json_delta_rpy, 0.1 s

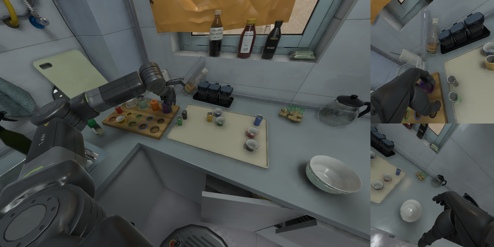R 444 -255 1055, 0 0 -100, 100 0 0, 96, tips 15 -12 123, 21 106 124, 4 106 125, -13 107 122, -28 104 102. L 518 385 912, 0 0 -100, -90 -43 0, 43, tips 15 -18 124, 24 -76 125, 6 -76 125, -10 -40 66, -22 -39 60. Base. Head 32 37. Camera 144 46 1274, 58 42 -70, 52 -85 -8

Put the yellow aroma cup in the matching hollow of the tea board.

{"left": {"position": {"x": 11.5, "y": -20.1, "z": 0.3}, "rotation": {"roll": 0.0, "pitch": 0.0, "yaw": -0.8}}}
